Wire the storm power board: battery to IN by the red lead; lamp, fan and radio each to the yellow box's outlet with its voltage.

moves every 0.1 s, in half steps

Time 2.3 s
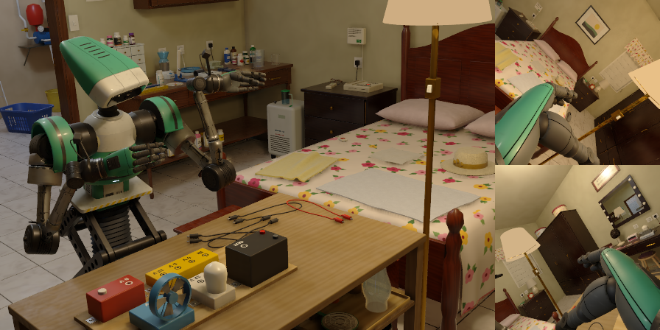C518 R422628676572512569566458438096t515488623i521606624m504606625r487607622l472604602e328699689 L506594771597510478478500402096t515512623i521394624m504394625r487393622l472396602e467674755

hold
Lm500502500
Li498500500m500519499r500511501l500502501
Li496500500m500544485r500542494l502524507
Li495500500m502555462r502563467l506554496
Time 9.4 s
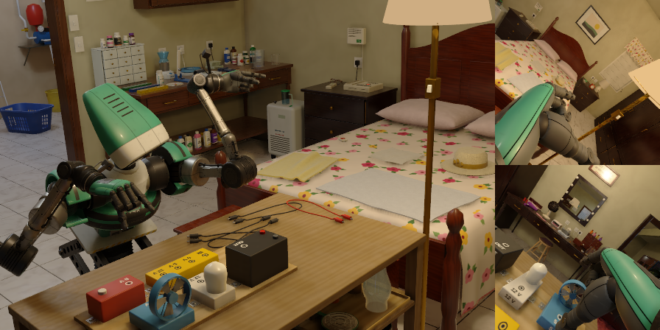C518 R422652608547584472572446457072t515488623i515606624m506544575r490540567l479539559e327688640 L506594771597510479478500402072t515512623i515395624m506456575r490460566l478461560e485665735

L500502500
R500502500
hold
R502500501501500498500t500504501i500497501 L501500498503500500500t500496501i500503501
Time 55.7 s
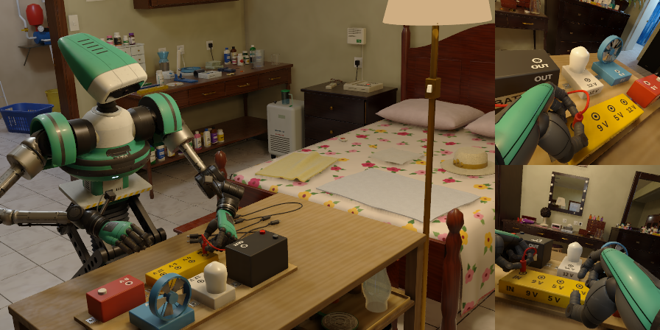C518 R422686633569572498552448432012t517528606i518566608m506543574r490540566l479539560e293663669 L459693643436566461450503587003t518466607i518442608m506455563r490457555l478458550e459683764

Lt502482489i504517489
Lt501480488i504519488
L499506502t502479487i505520487
L497508500
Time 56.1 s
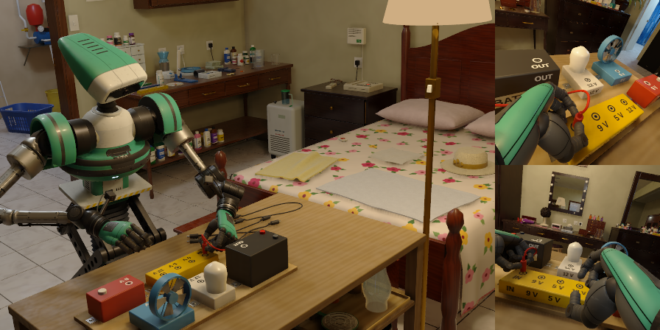C518 R422686633569572498552448432012t517528606i518566608m506543574r490540566l479539560e293663669 L459693643435565461450502587003t519466607i518442608m506455563r490457555l478458550e459683763

L497512500i504520487
L496516502
L496518502
hold
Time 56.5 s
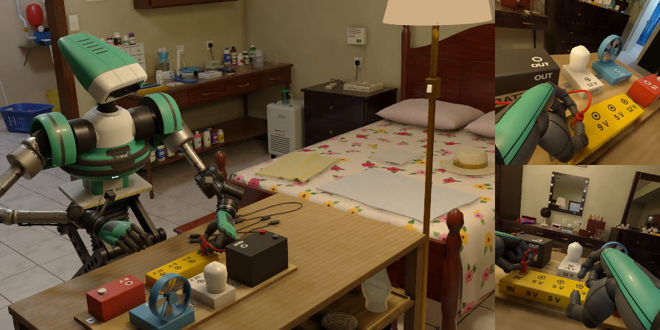C518 R422685633569572498552448432012t517528606i518566608m506543574r490540566l479539560e293663669 L459694643435565461450503586003t519466607i519442608m506455563r490457555l478458550e459683764

hold
hold
hold
L499512502
hold
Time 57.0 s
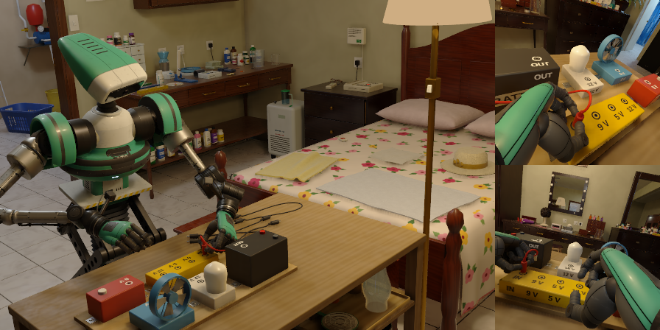C518 R422685633569572498552448432012t517528606i518566608m506543574r490540566l479539560e293663669 L459694643435565461450503587002t519465607i519442608m506455563r490457555l478458550e459684764

L499514502
L498518503
L498522503
L498524503
L498526503
